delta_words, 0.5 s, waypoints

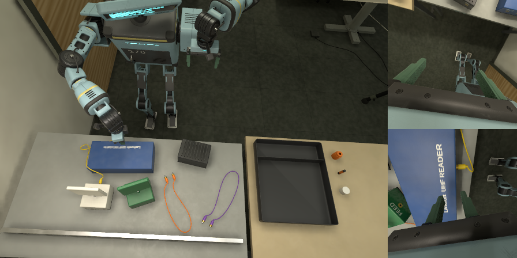R -302 1093 465, 1 100 0, -20 0 98, 36. L 79 801 707, 0 100 0, -100 0 4, 110. Base. Camera 1234, 5 90 43, 100 -5 0

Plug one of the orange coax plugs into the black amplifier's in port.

R right 0 L right 1 B540580500
